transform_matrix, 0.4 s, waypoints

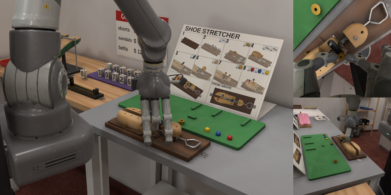R 409 31 52, 0 -1 -100, -46 -89 1, 18, tips 0 -24 157, 30 112 167, 0 18 159, -30 114 166. Camera -159 -745 547, 53 75 -39, 82 -57 1
matrix: 0.889 -0.458 -0.005 0.409 -0.458 -0.889 -0.006 0.031 -0.002 0.007 -1.000 0.052; gripper: 0.018; thumb: 0.000 -0.024 0.157; index: 0.030 0.112 0.167; middle: 0.000 0.018 0.159; ring: -0.030 0.114 0.166

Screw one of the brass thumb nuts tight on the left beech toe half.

matrix: 0.998 -0.061 -0.002 0.409 -0.061 -0.998 0.001 0.030 -0.002 -0.001 -1.000 0.052; gripper: 0.000; thumb: 0.000 -0.020 0.158; index: 0.030 0.123 0.158; middle: 0.000 0.017 0.159; ring: -0.030 0.125 0.157
